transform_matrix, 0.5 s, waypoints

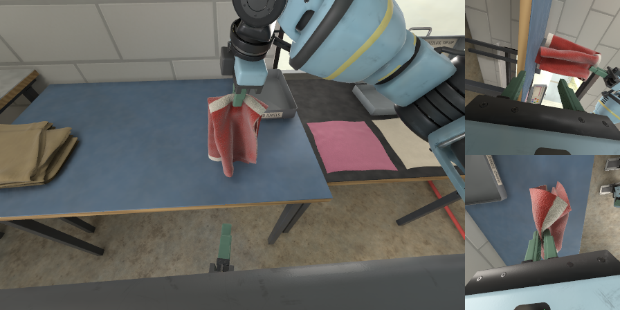R 541 -40 1072, 23 12 -97, -97 -6 -24, 7. L 307 0 854, 99 -16 -7, 7 0 100, 63. Base. Head -4 52. Camera 179 -5 1327, 62 -4 -79, -7 -100 0
right matrix: 0.091 -0.969 0.231 0.541 -0.990 -0.063 0.124 -0.040 -0.105 -0.240 -0.965 1.072; gripper: 0.007
left matrix: 0.156 0.073 0.985 0.307 0.988 -0.001 -0.157 0.000 -0.010 0.997 -0.072 0.854; gripper: 0.063
base: 0.000 0.000 0.000
head: -0.067 0.905

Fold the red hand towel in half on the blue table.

right matrix: -0.007 -0.971 0.238 0.539 -0.993 0.035 0.113 -0.041 -0.118 -0.236 -0.965 1.073; gripper: 0.004
left matrix: 0.158 0.074 0.985 0.307 0.987 -0.002 -0.158 0.000 -0.010 0.997 -0.074 0.854
head: -0.069 0.902
